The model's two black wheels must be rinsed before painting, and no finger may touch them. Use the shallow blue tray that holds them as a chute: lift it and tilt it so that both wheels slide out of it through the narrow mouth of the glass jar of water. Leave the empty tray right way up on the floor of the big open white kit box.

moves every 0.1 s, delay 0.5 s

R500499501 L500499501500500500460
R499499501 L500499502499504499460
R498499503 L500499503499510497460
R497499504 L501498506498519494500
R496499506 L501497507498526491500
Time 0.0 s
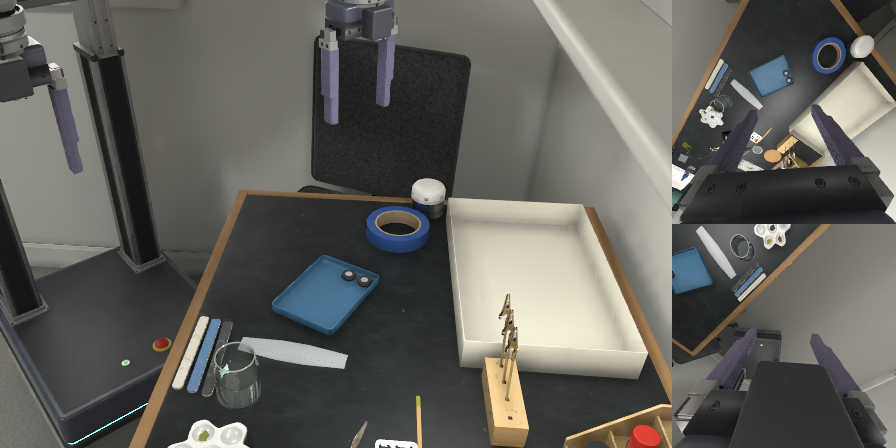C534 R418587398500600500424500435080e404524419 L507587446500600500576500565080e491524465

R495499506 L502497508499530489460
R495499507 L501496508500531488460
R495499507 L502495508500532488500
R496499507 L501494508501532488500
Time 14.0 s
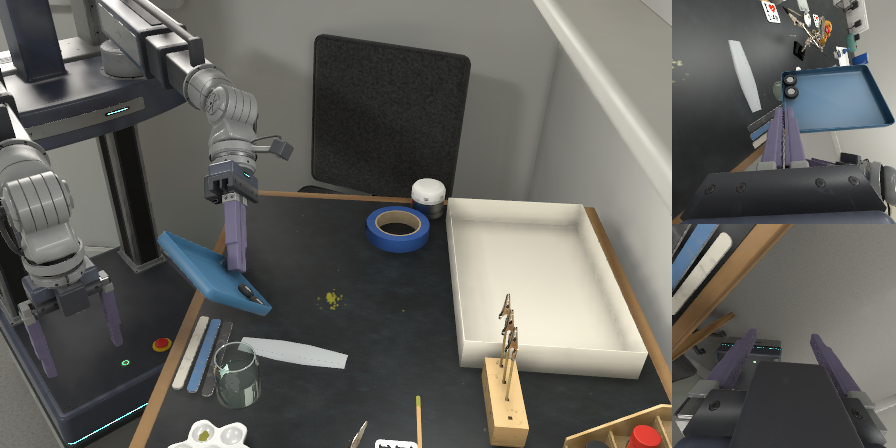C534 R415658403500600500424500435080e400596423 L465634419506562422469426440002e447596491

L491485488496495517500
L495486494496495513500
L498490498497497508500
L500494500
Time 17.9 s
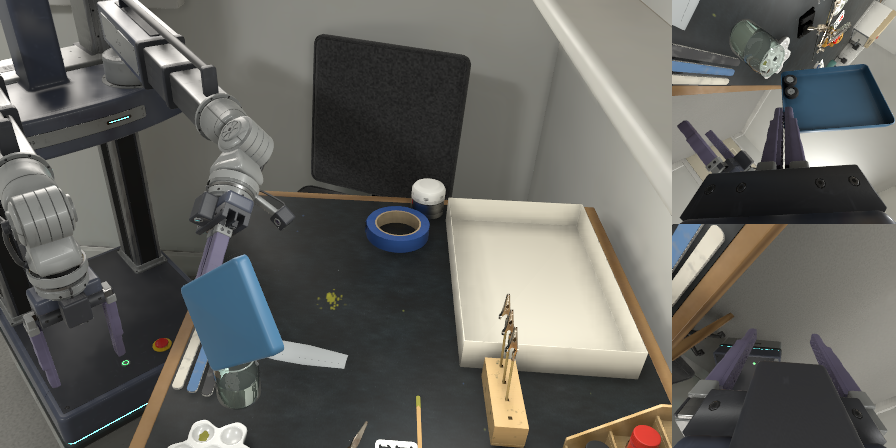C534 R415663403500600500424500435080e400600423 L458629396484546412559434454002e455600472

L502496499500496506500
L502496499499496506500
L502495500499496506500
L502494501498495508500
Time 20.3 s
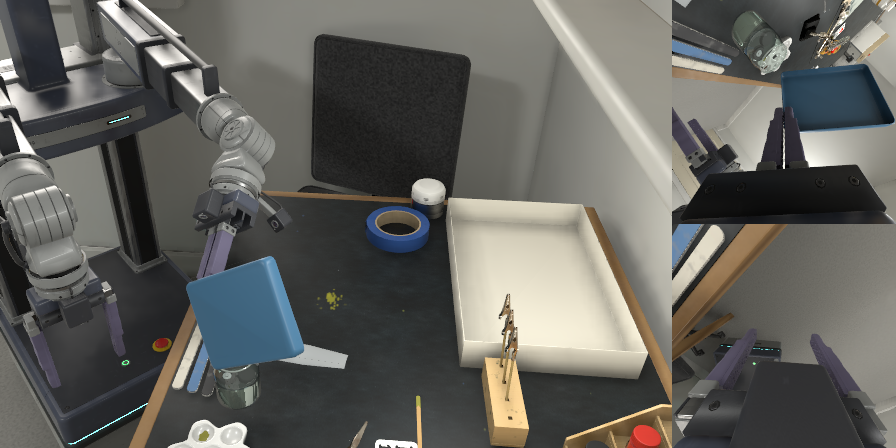C534 R415663403500600500424500435080e400600423 L459628395485544411568440459002e456600472

L558502530503495471500
L561501530504492474500
L562500529506490476500
L563501529507489478500
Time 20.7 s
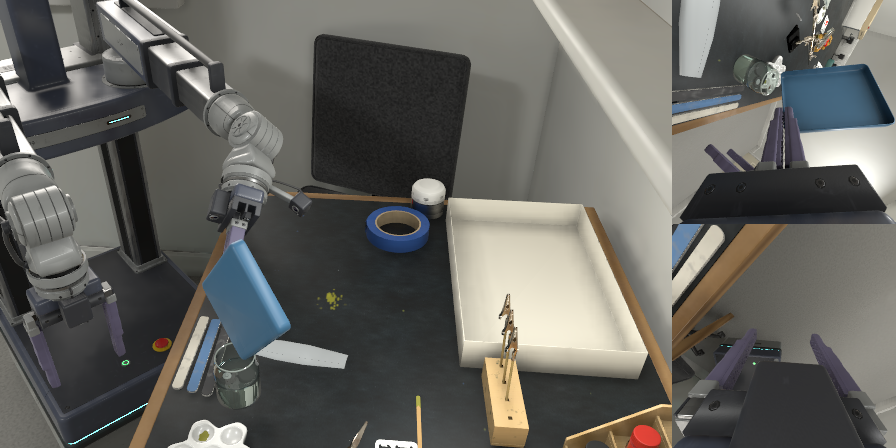C534 R415663403500600500424500435080e400600423 L464631400489548413539422452002e458600477

L563501527509488480500
L564502526510488482500
L564502526511487484500
L565503526512487485500
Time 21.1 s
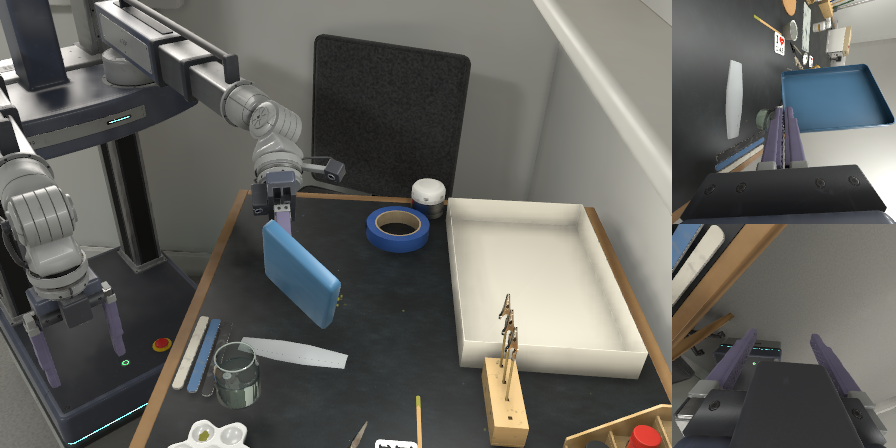C534 R415663403500600500424500435080e400600423 L487632413515551415505414449002e463600486

L564503525513487487500
L564504525515487488500
L563505525516488490500
L563505525517488491500
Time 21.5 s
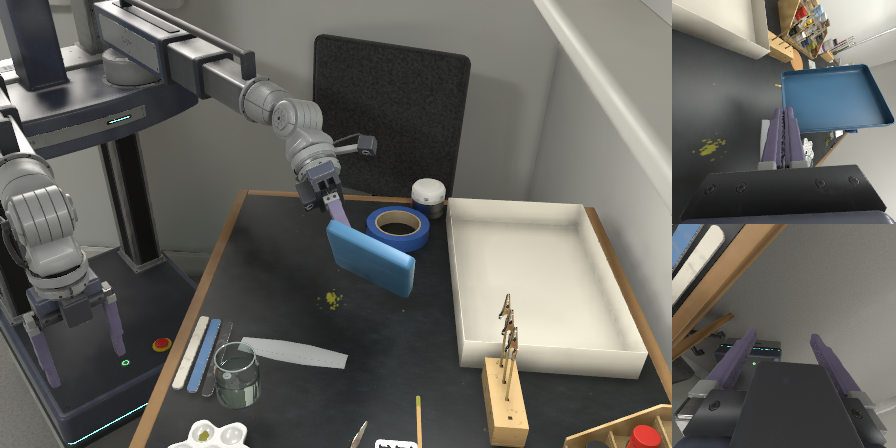C534 R415663403500600500424500435080e400600423 L512633424541552425490421440002e470600490

L563506526518489493500
L562506526521490494500
L560507526523492495500
L555507526525495496500
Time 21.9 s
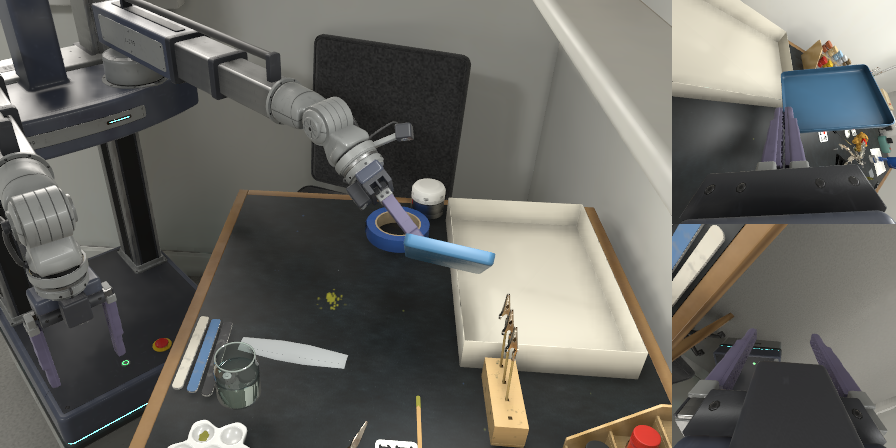C534 R415663403500600500424500435080e400600423 L536635434561555443488435425002e481600488

L549506526528499497500
L535504521525503498500
L519502514520505499500
L506500507512504500500
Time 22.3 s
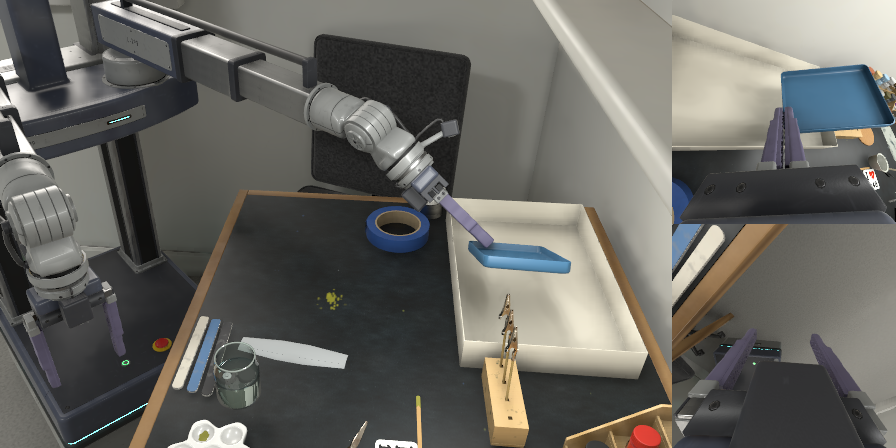C534 R415663403500600500424500435080e400600423 L560638444573559466495456410002e497600482

hold
hold
hold
hold
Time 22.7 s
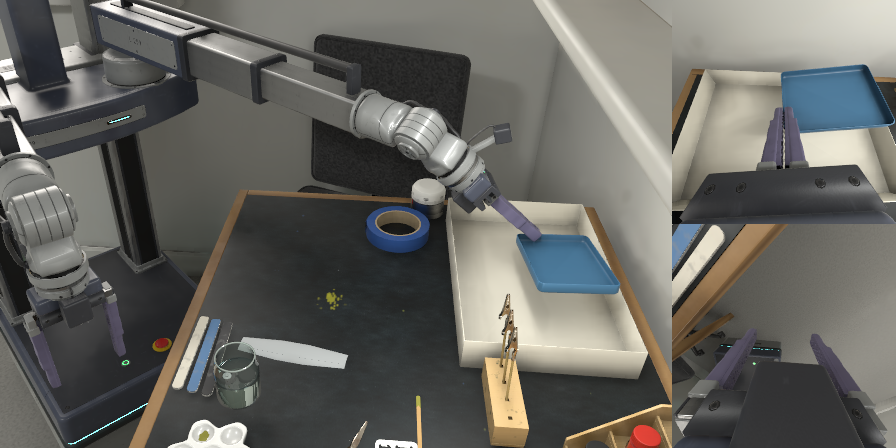C534 R415663403500600500424500435080e400600423 L580641453576564490495490401002e513600476

hold
L499498501
hold
hold
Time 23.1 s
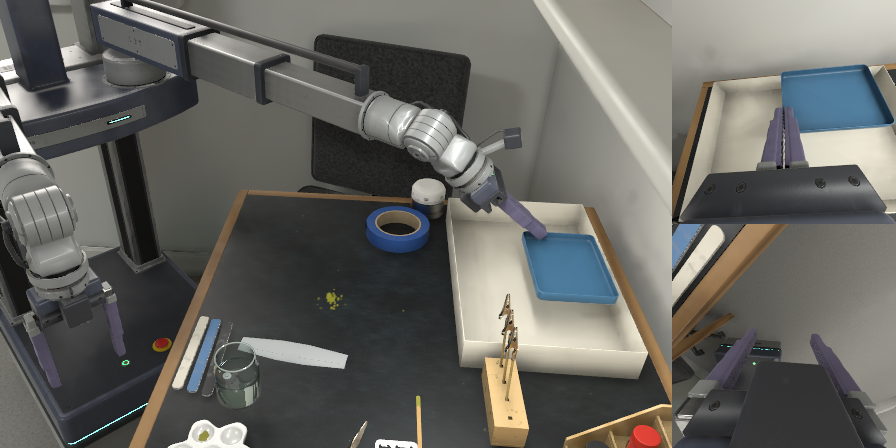C534 R415663403500600500424500435080e400600423 L581641455576565494492500400002e515600475

hold
hold
R499505500e500506500 L500503500e499506501
R499513500e500514500 L499512500e499514501
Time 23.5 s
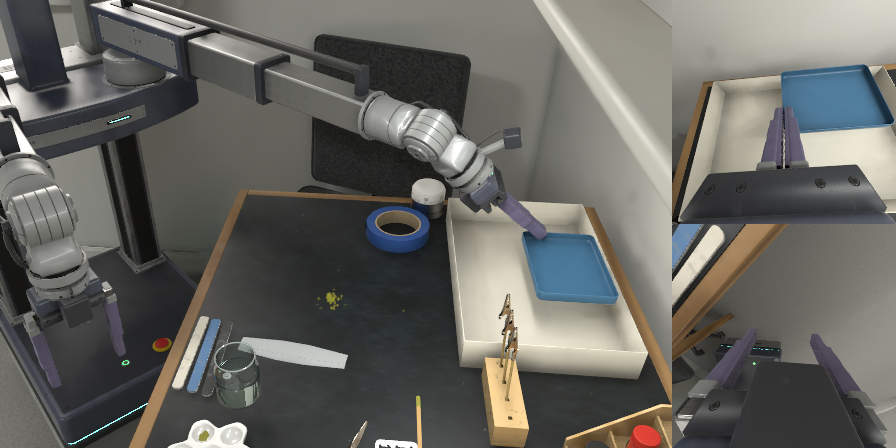C534 R415663403500600500424500435080e400600423 L581641455576565494492500400002e515600475

R500523500e500521500 L499522500e501521501
R500528501e500525500 L499527500e502525501
R500531501e500525501 L500529501500500499500e503525501
R499530501e500525501 L500528501e502525501
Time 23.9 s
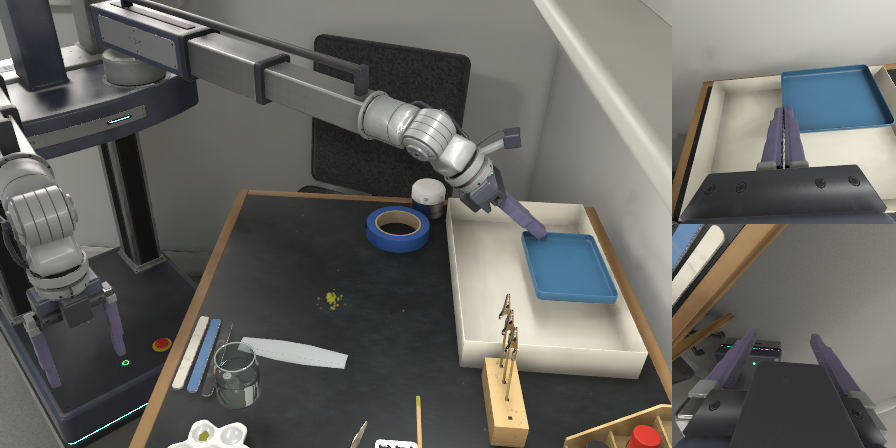C534 R415663403500600500424500435080e400600423 L581641455576565494492500400002e515600475

R500527500e500525500 L500524501e500525501
R499519500e500521500 L499516500e497521501
hold
R499501501
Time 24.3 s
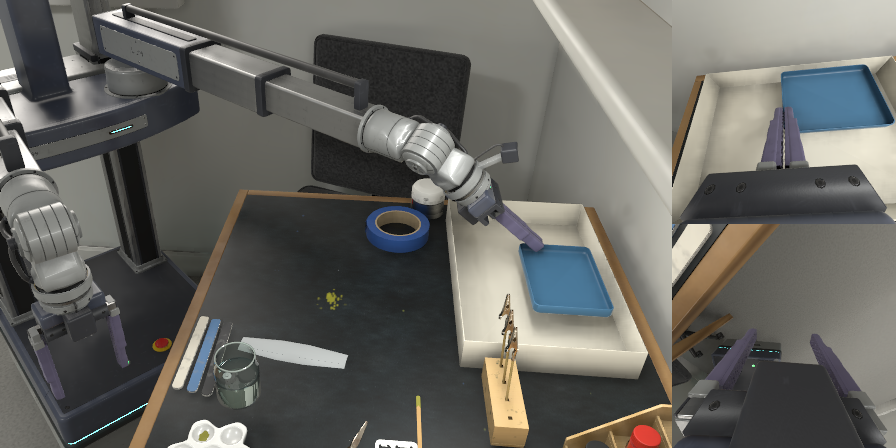C534 R415669403500600500424500435080e400607423 L581647455576565494492500400002e515607475

hold
hold
R500499500
L500499501500500500516
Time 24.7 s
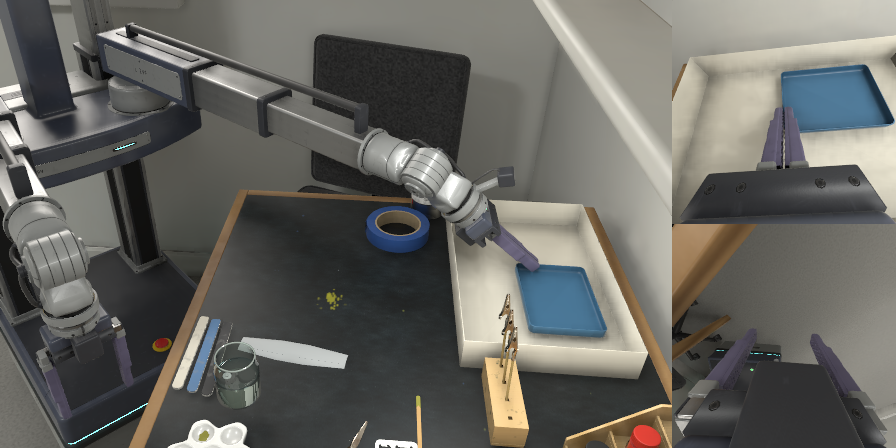C534 R415679403500600500424500435080e400617423 L581657455576565494492500400002e515617475

hold
hold
hold
hold
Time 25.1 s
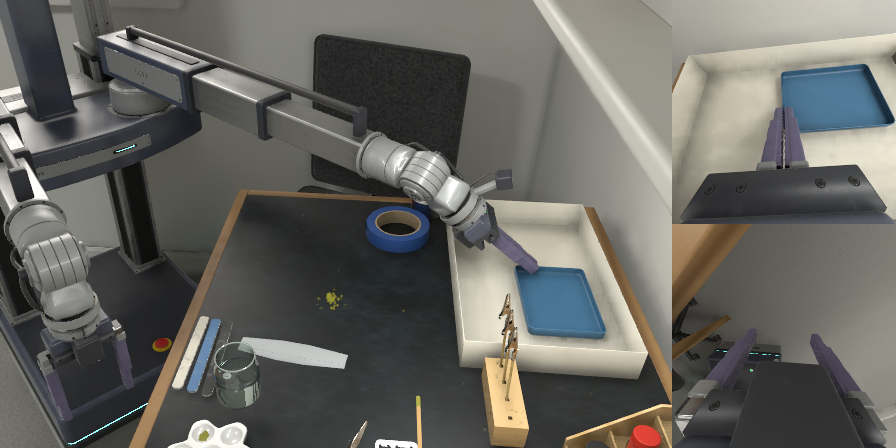C534 R415680403500600500424500435080e400617423 L581658455576564494492500400002e514617475

hold
hold
hold
R500498500 L499497500
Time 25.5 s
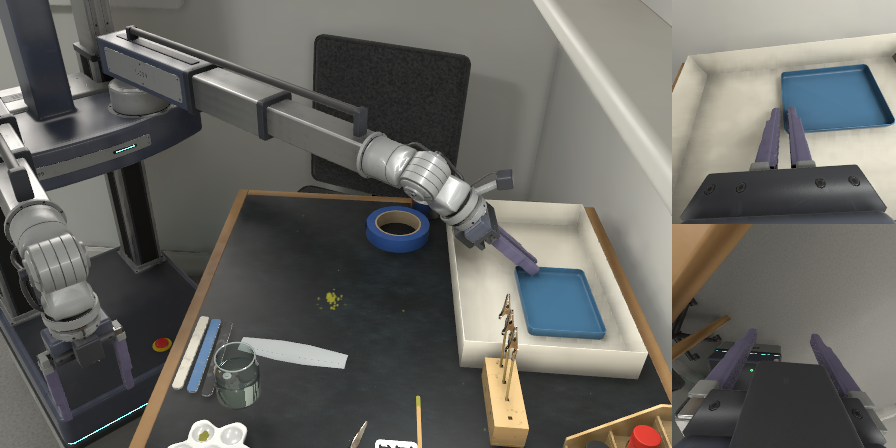C534 R415680403500600500424500435080e400617423 L581658455576565494492500400011e515617475

R500493500e500494500 L499492500e500494501
R499485501e500486500 L499485500e500486501
R499476501e499479501 L500476501e499479501
R499470501e500475500 L500469501e498475501
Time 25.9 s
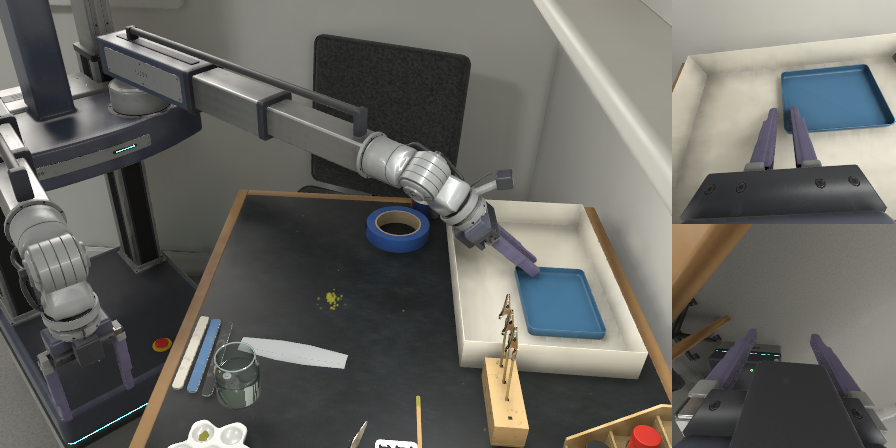C534 R415680403500600500424500435080e400617423 L581658455576564494492500400018e515617475

R500466500e500475500 L500466501e497475501
R500467500e500475500 L499468500e497475501
R500467500e500475500 L499469500e498475501
R499467501e500475500 L499470500e499475501
